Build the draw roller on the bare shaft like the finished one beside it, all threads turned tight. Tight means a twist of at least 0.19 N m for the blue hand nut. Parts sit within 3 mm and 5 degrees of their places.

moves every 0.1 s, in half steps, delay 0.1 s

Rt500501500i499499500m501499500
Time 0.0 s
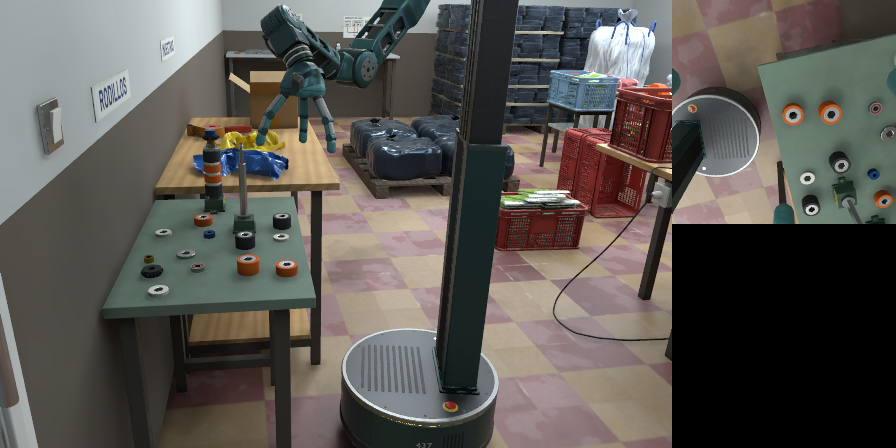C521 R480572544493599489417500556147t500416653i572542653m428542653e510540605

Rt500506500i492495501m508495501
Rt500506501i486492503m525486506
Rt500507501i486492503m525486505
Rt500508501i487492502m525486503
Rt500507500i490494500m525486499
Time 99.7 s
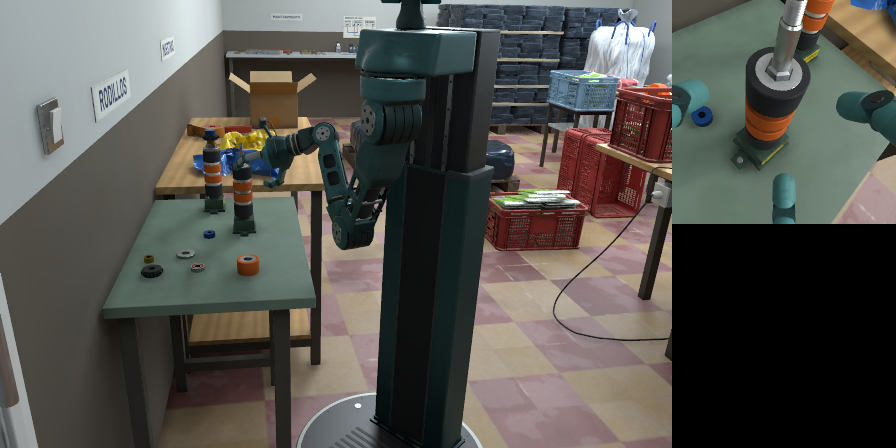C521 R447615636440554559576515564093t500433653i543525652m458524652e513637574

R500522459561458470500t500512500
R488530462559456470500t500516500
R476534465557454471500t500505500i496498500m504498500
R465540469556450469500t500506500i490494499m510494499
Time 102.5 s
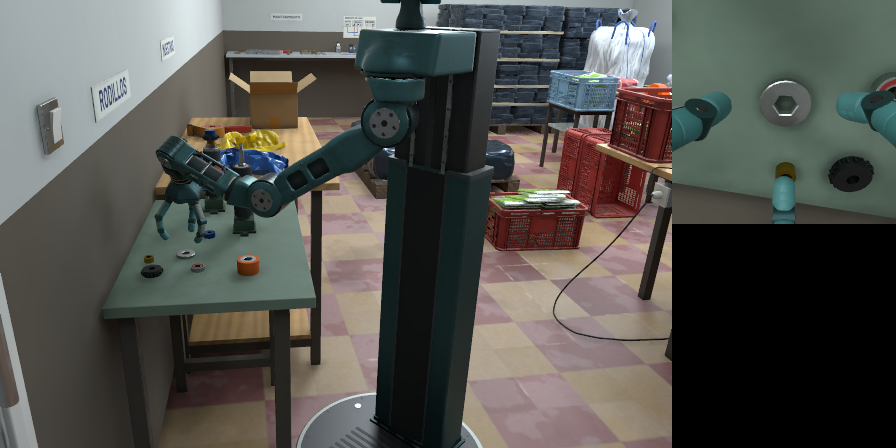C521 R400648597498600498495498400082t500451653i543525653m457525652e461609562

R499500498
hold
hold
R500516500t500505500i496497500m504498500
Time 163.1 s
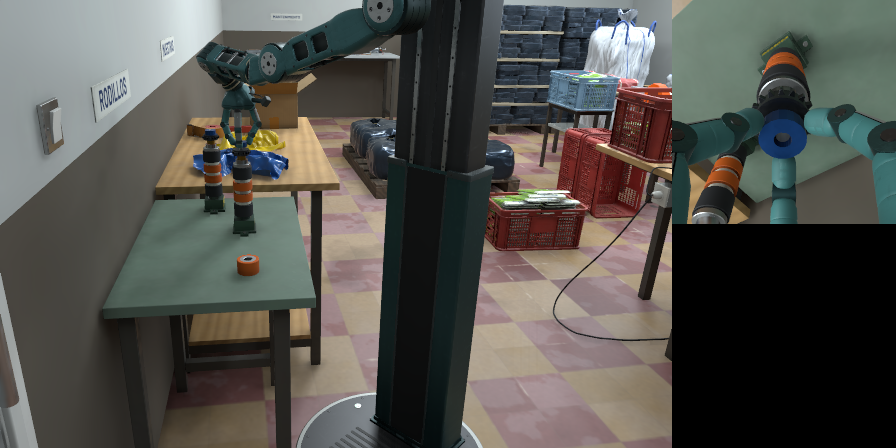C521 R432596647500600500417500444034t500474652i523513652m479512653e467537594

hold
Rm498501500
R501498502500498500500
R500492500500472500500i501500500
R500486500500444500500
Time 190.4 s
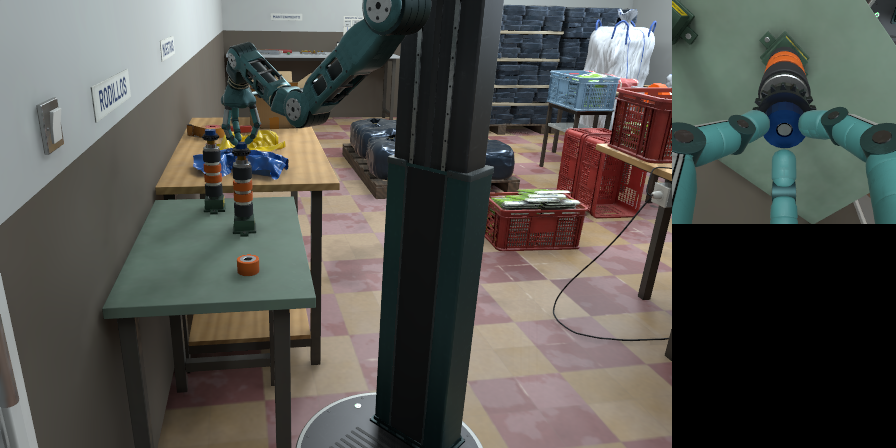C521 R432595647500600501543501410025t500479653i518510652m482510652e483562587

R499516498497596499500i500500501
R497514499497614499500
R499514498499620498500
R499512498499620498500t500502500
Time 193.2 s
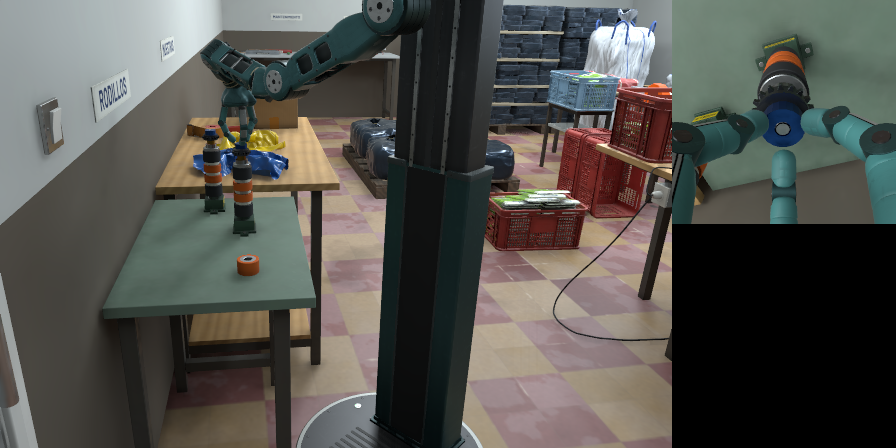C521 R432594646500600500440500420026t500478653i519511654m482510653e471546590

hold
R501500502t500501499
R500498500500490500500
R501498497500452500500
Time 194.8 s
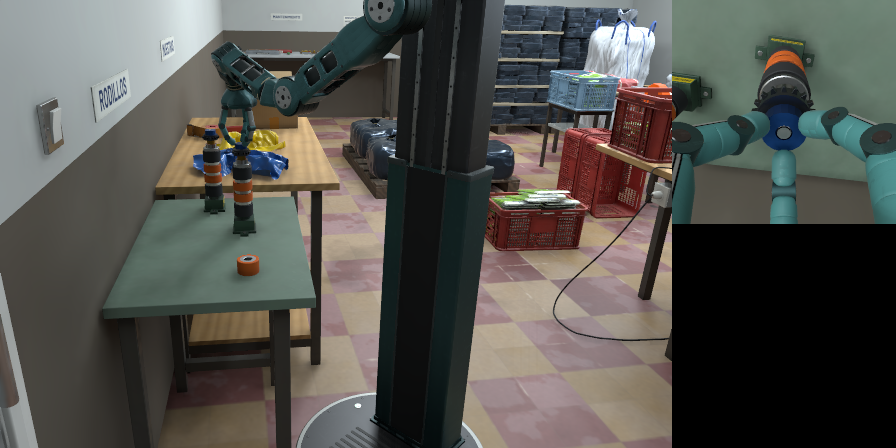C521 R432596647499600500456500410025t500479652i518511652m481511653e472549590

R499502498499584498500
R499498498499526498500
R501492497501464497500
R501492497501422497500
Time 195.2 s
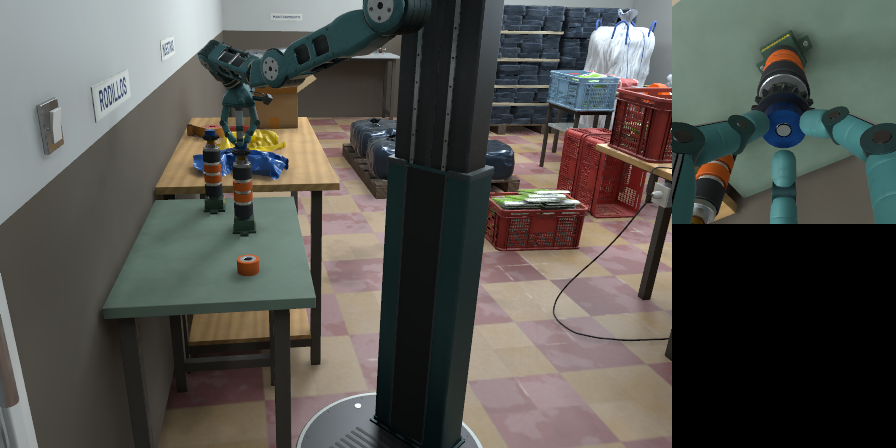C521 R431595647499600500427499432026t500479653i519511653m482510652e470544591

R503496497500398500500
R504498498500386500500
R504500500502382499500
R503504501502390499500
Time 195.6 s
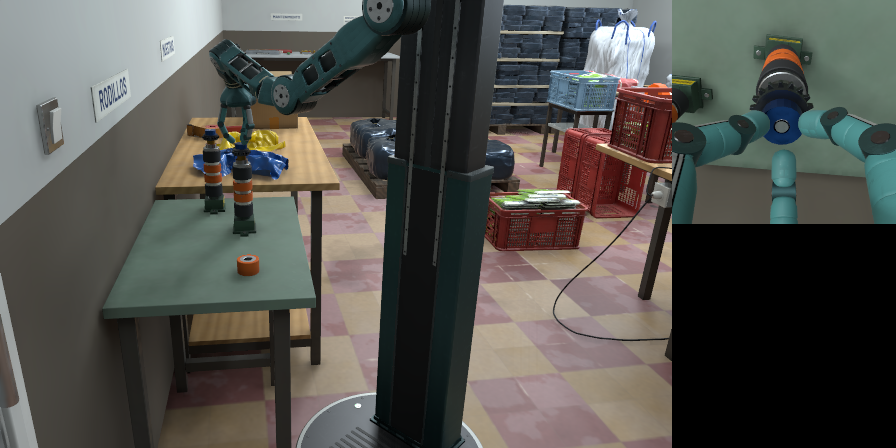C521 R431594646500600500495500400025t500479653i518510653m482510652e479558587

R503510501500402500500
R501514502500454500500
R500518500500528500500
R498518496498582501500
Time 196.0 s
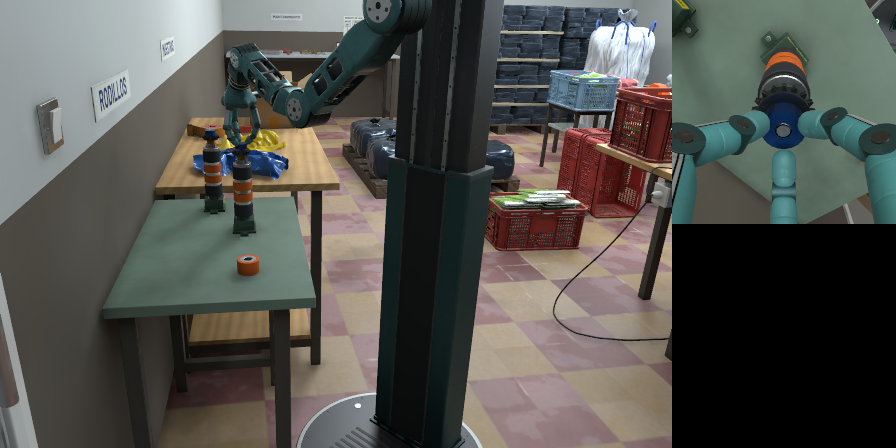C521 R432595647499600501536501407025t500479653i518510652m482510652e482561587

R498516496497608499500t500500499
R497516497497620499500
R497516499499622498500m500500501
R499512498499612498500
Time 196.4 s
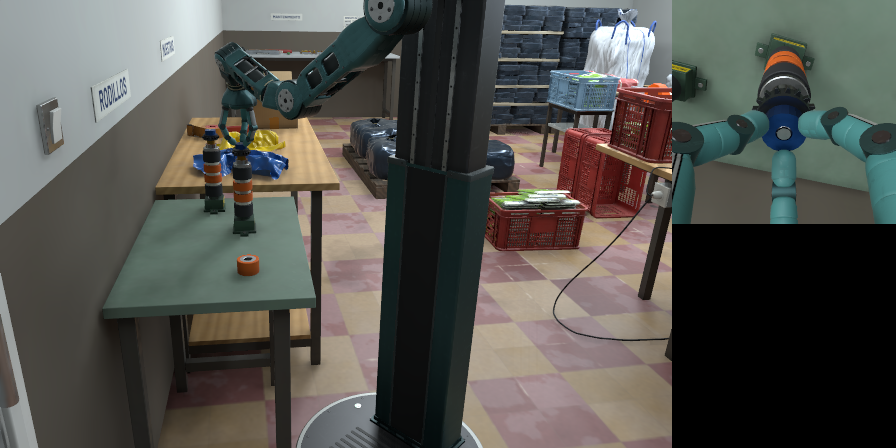C521 R432596647499600500456499410025t500479652i518510652m482510652e473551589

R499506498498598496500
R499500498500558496500
R501494497501492497500
R501490497502452499500t500501500
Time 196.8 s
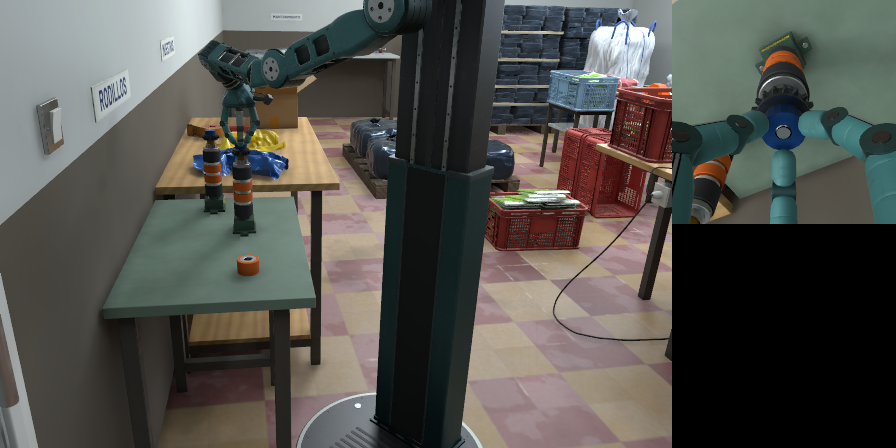C521 R432595647500600500423500436026t500478652i518511653m482510653e469542592

R503492497501462497500
hold
R502500499500498500500
R501502502
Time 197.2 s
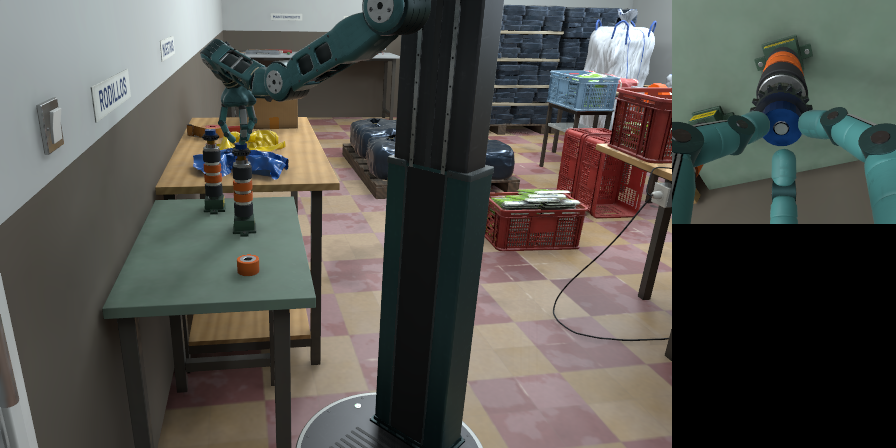C521 R432594646500600500440500420025t500479652i518510653m482510653e471547590

hold
hold
hold
hold
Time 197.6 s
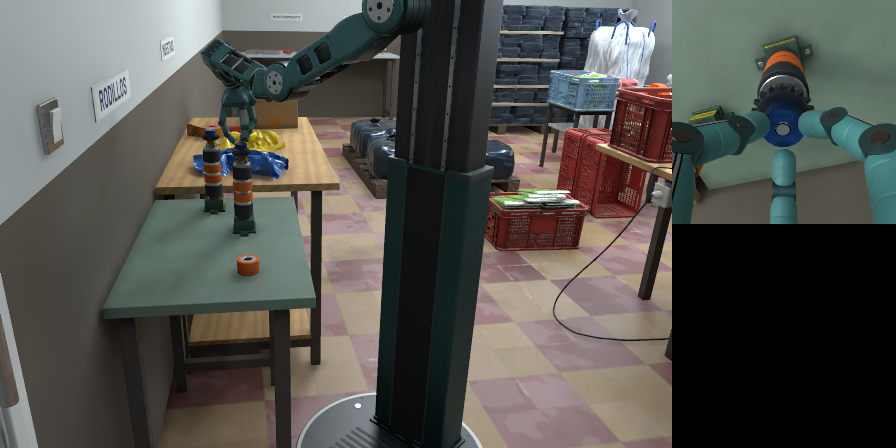C521 R432594647500600500440500420025t500479652i518510653m482510653e471547590

hold
R500500500500492500500
R499500498500454500500
R501500497500414500500
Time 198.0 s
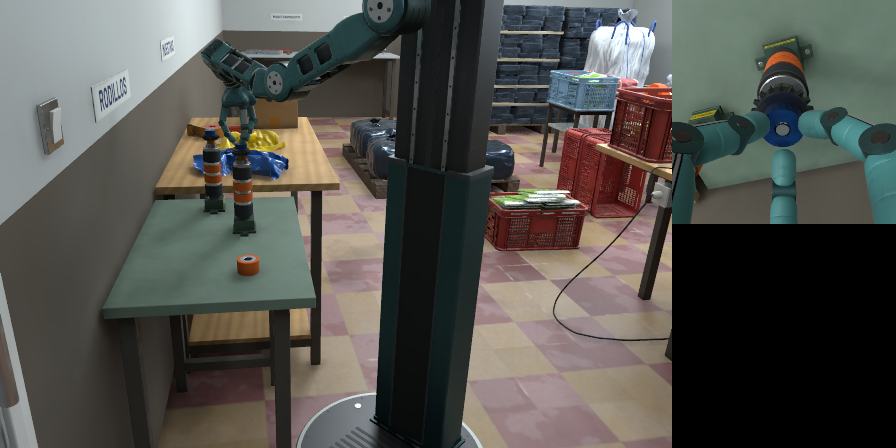C521 R432594647500600500445500417025t500479652i518510653m482510653e472550589

R502500499500396500500
R503500501500392500500
R503506501500392500500
R503512501500406500500
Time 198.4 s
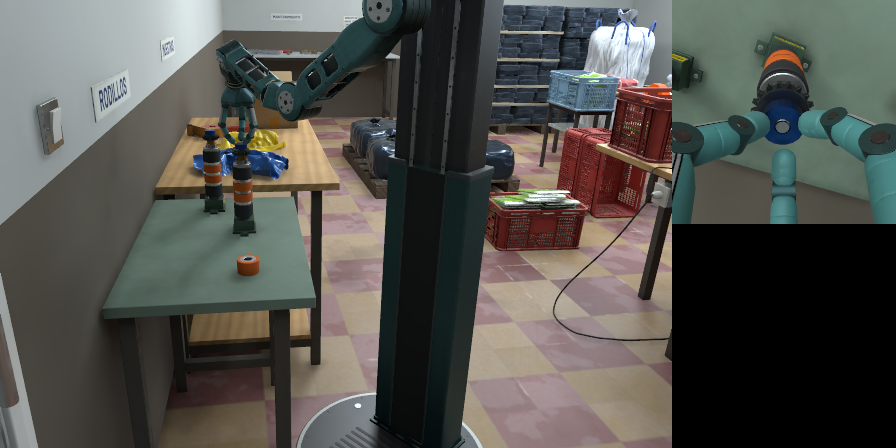C521 R432594646500600500519500402025t500479652i518510653m482510653e481561587

R501514502500474500500
R500516500500548500500
R498516496500594500500t500499501
R498514496500614500500m501500499
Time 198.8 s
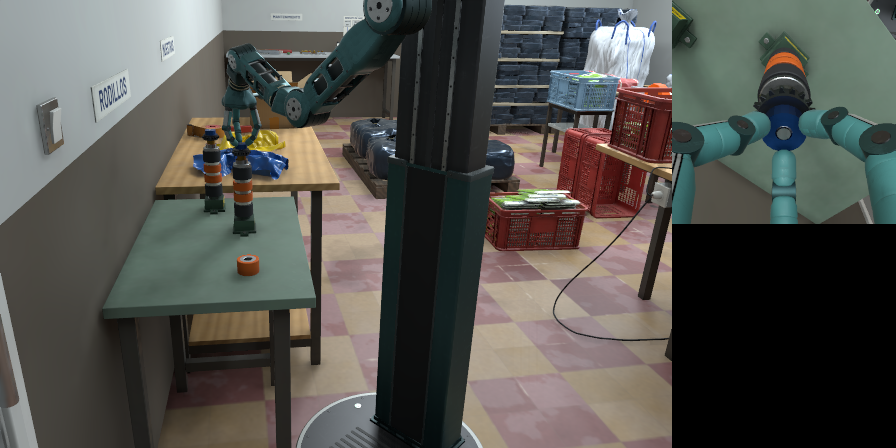C521 R432596647499600500522500402025t500480652i519511653m481511653e480560587

R499514498497622499500i499499499
R499512498497620499500
R501506497498608496500
R501500497498588496500i497498499
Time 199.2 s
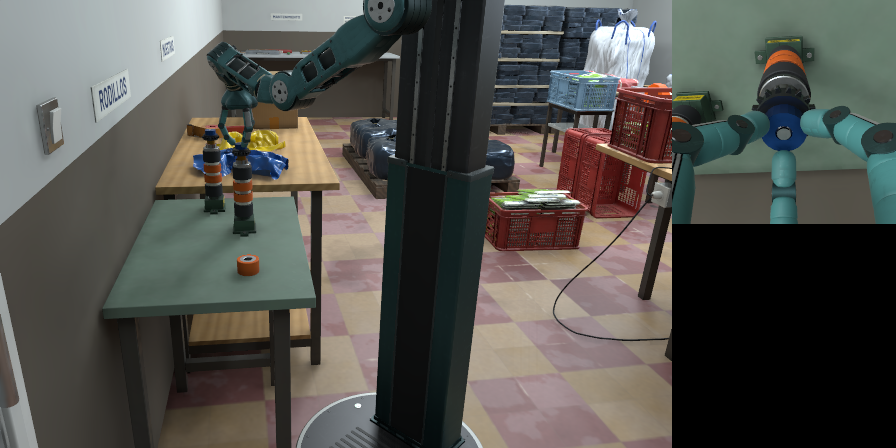C521 R432596647499600500441499420026t500479652i520511653m481511652e470545591

R501494497499528498500t500500501
R501490497501462497500
R503490497501452497500
R503494497502476499500i500500501
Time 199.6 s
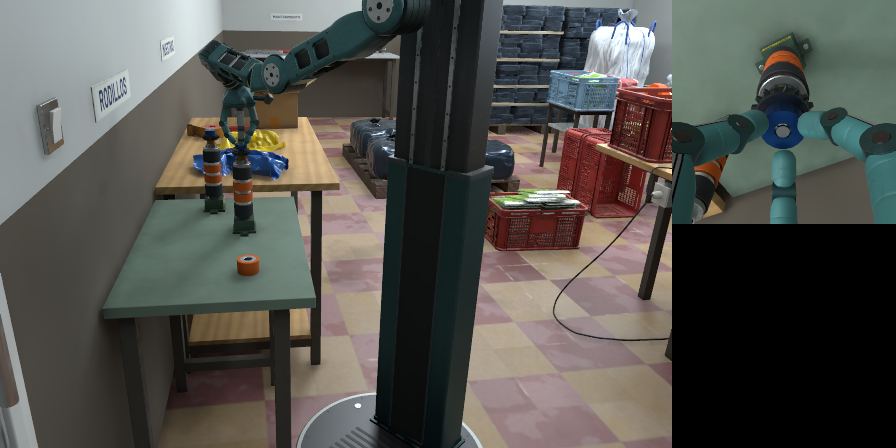C521 R432595647500600500436500423024t500479653i517510652m482510652e471546590

hold
R499500503500500500500t500500499i501501500
hold
R500500500
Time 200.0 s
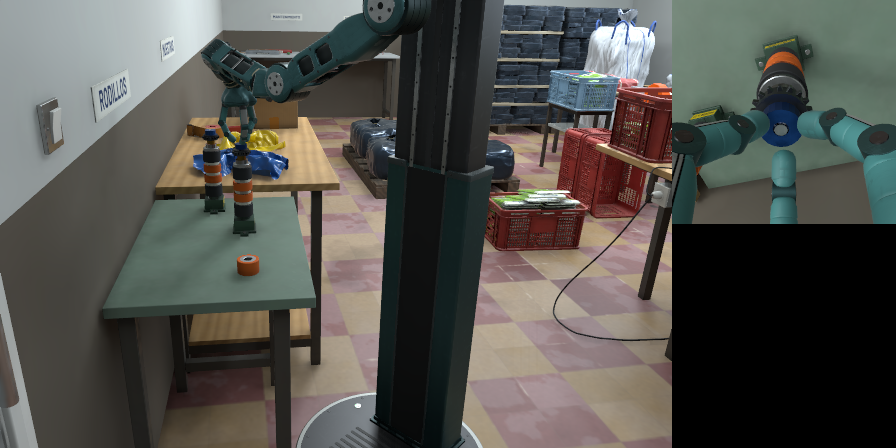C521 R432594647500600500440500420025t500479652i518510652m482510652e471547590

hold
Rt500498500i502501500m498501500
R500500500500468500500t500493500i506504500m494503500
R500500500498424501500
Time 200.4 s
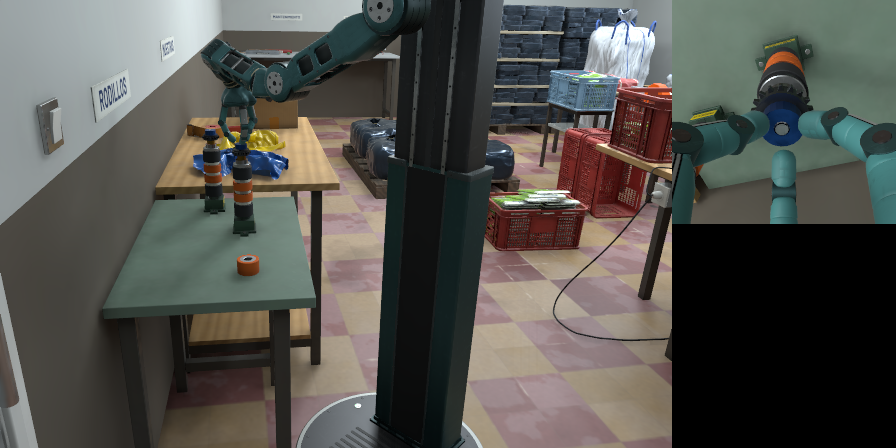C521 R432594646500600500442500418027t500478652i519511652m481511652e472549589

R502500499500400500500
R502500499500392500500
R503502501500392500500
R503502501500392500500
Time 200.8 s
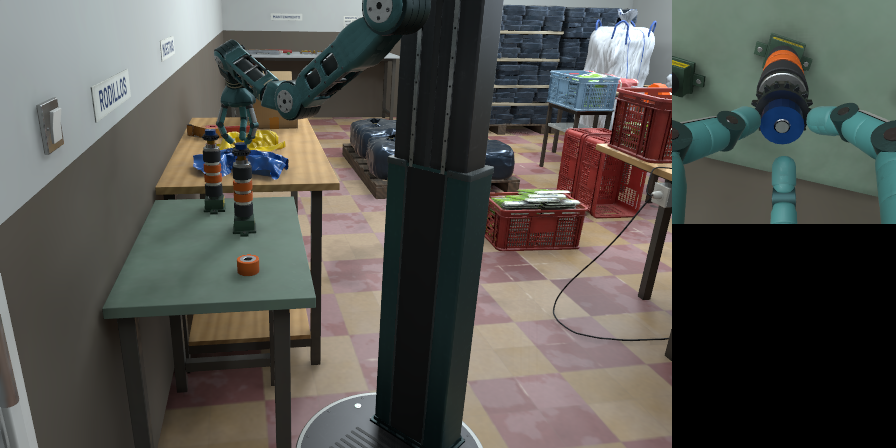C521 R432594646500600500513500401038t500472652i524514652m476514652e480560587

R503506501503424501500
R501514502501468502500
R500516500
R499516498
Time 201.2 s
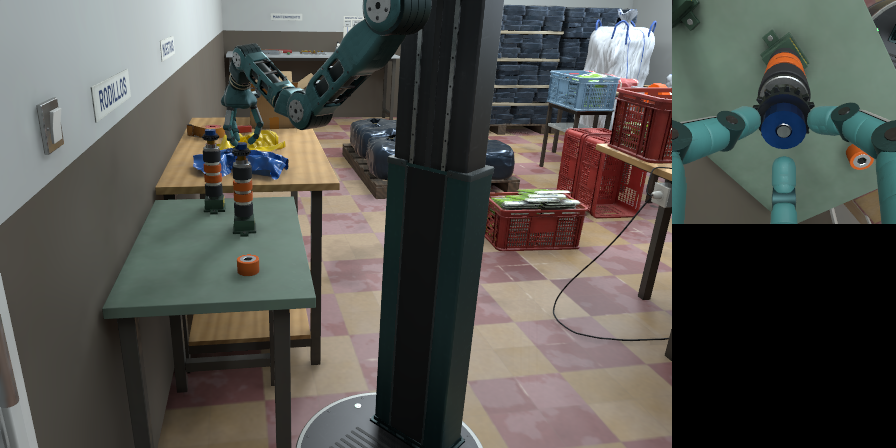C521 R432596647500600500554500416039t500472652i524514652m476514652e484563587

R499510498500500500500
hold
hold
hold
Rt500504500i496498500m504498500
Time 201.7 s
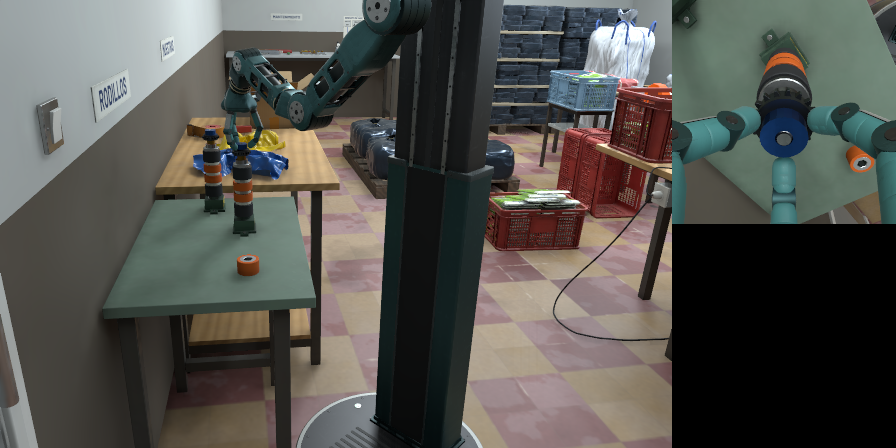C521 R432598646500600500554500416038t500472652i524514652m476514652e485563587

hold
Rt500504500m504498500
Rt500504500i501500500m504498500
Rt500499500m504498500
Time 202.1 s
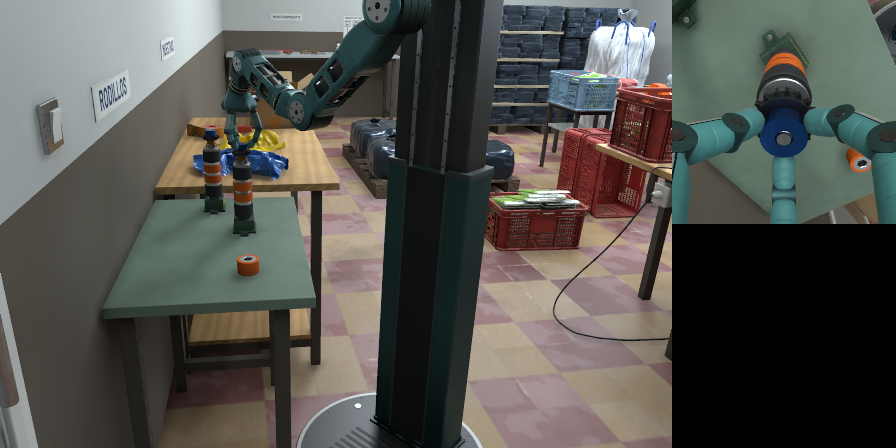C521 R432598646500600500554500416031t500476653i522513652m481511653e485563587

Rm504498500
Rt500511496i487492495m512493494
Rt500524489i472484484m526485483
Rt500524488i471484482m527485481
Rt500525487i470483480m529483479
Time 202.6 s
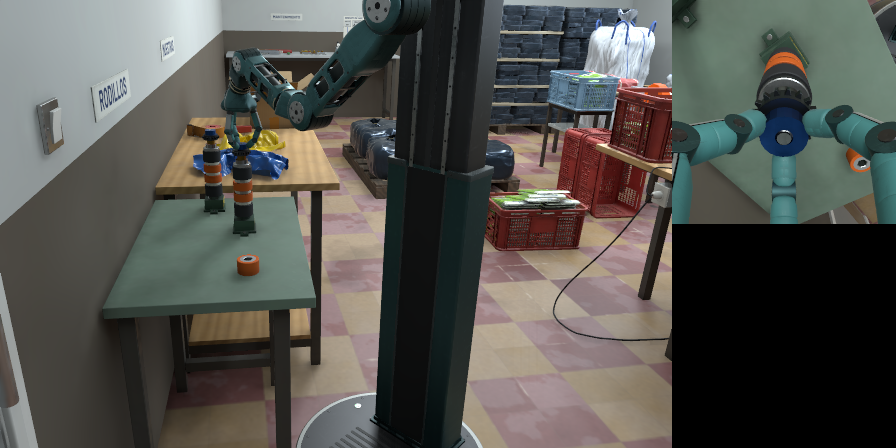C521 R432598646500600500554500416027t500478652i520512652m483510652e485563587

R502500499500512500500t500526486i469482479m530483478
R502500499500530500500
R500500500500540500500
R500500500500542500500
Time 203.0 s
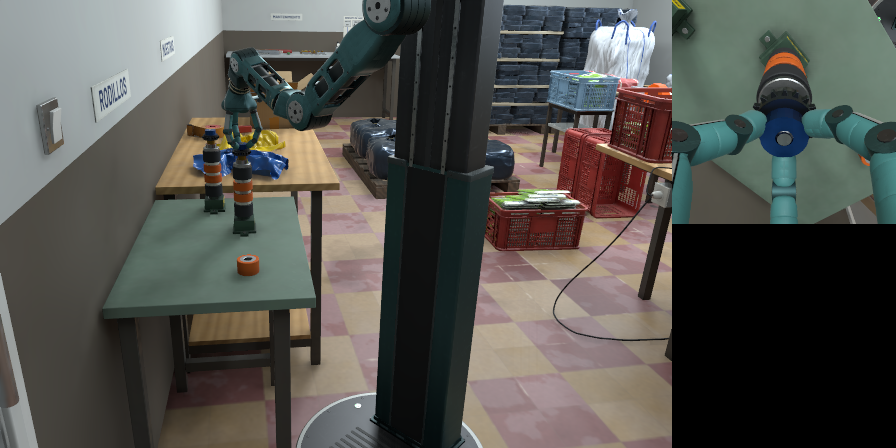C521 R432598646499600500538500407026t500478652i520512651m483510651e483563586

R502500499500540500500
R502500499500540500500
R500500500499542498500
R500500500499542498500
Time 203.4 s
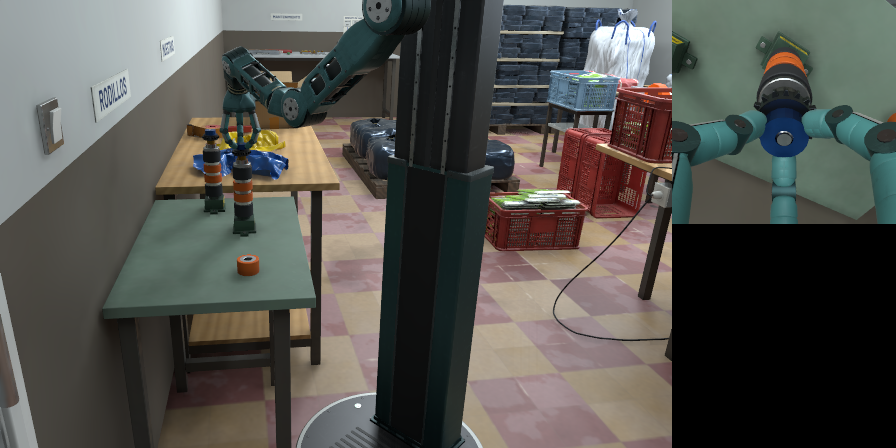C521 R432598647500600500504500400026t500478652i520512651m483510651e480560586

R502500499500540500500
R502498499500540500500
R502498499500542500500
R500500500500542500500
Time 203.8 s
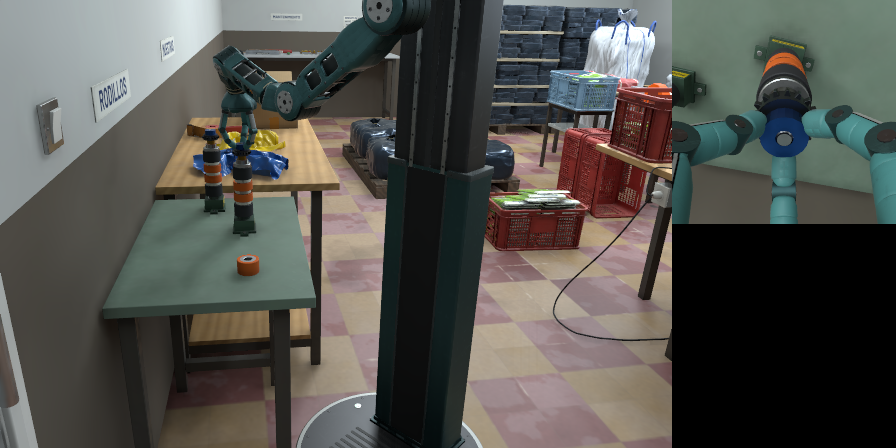C521 R432598647500600500473500404026t500478652i520512651m483510651e476556587

R500500500500540500500
R501498497500540500500
R501498497500542500500
R502500499500542500500
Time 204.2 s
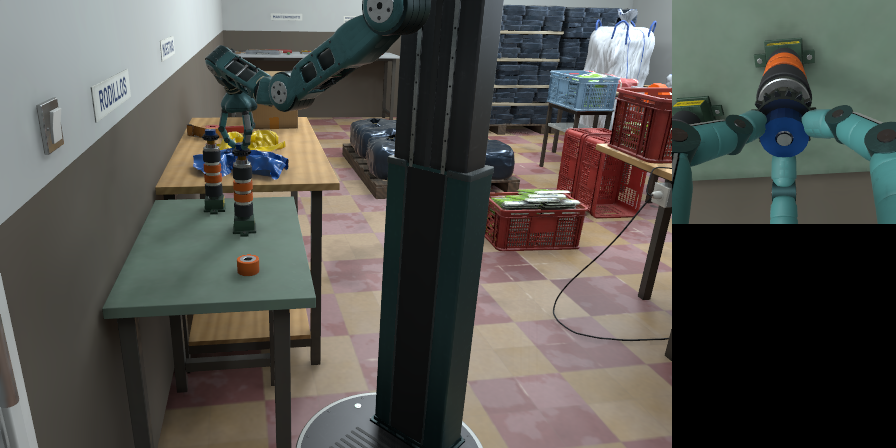C521 R432598647500600501445500417026t500478652i520512651m483510651e473551589

R500498500500540500500
R501498497499540498500i469483479m529483479
R499500498498540501500i469483479
R500498500498540501500i469484479
